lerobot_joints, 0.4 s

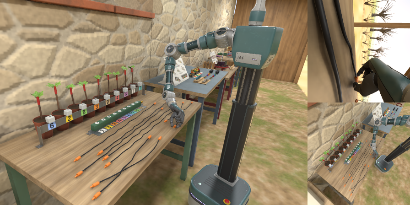R joints 44 66 -107 90 23 33 -43, 394 -215 12, 74 30 -61, -35 94 4, 10, tips 14 29 124, 15 64 125, 6 44 75, -10 40 66, -21 39 59. Torso joints 828. Base. Camera 1223 387 558, -67 -64 -37, -71 70 6
{"j1.pos": 43.6, "j2.pos": 66.3, "j3.pos": -106.8, "j4.pos": 89.7, "j5.pos": 22.8, "j6.pos": 32.6, "j7.pos": -42.7, "grip.pos": 10, "thumb_x.pos": 14.3, "thumb_y.pos": 28.6, "thumb_z.pos": 123.9, "index_x.pos": 15.4, "index_y.pos": 63.7, "index_z.pos": 125.2, "middle_x.pos": 6.1, "middle_y.pos": 43.6, "middle_z.pos": 74.7, "ring_x.pos": -10.1, "ring_y.pos": 40.0, "ring_z.pos": 66.2, "little_x.pos": -21.0, "little_y.pos": 39.2, "little_z.pos": 59.5, "t1.pos": 828.4, "forward.pos": 0.0, "left.pos": 0.0, "turn_left.pos": 0.0}

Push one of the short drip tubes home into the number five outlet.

{"j1.pos": 43.2, "j2.pos": 65.8, "j3.pos": -106.8, "j4.pos": 88.9, "j5.pos": 22.9, "j6.pos": 33.0, "j7.pos": -42.7, "grip.pos": 10, "thumb_x.pos": 17.3, "thumb_y.pos": 29.6, "thumb_z.pos": 124.9, "index_x.pos": 14.6, "index_y.pos": 64.2, "index_z.pos": 125.3, "middle_x.pos": 6.0, "middle_y.pos": 43.5, "middle_z.pos": 75.0, "ring_x.pos": -10.2, "ring_y.pos": 40.1, "ring_z.pos": 66.7, "little_x.pos": -21.0, "little_y.pos": 39.5, "little_z.pos": 59.3, "t1.pos": 828.2, "forward.pos": 0.1, "left.pos": 0.0, "turn_left.pos": 0.0}
